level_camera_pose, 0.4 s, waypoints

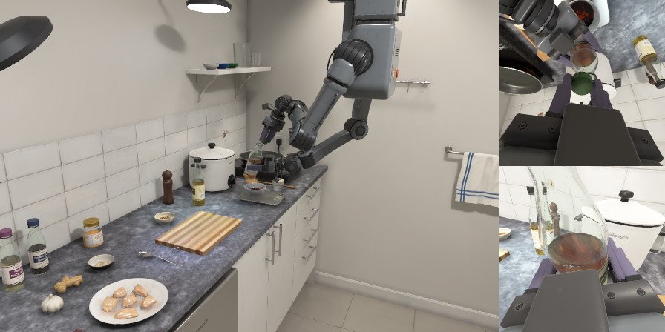R 13 530 1886, -99 4 12, 11 -26 96, 68. L 83 395 1844, -38 88 28, -79 -15 -59, 31. Base. Camera 708, 0 28 96, 100 -1 0
R503632721401504512511474596068 L521599711462588528421485441031 B500500500

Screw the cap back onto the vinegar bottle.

R502632722401504512511474596058 L520595711463589528421485441000 B500499500
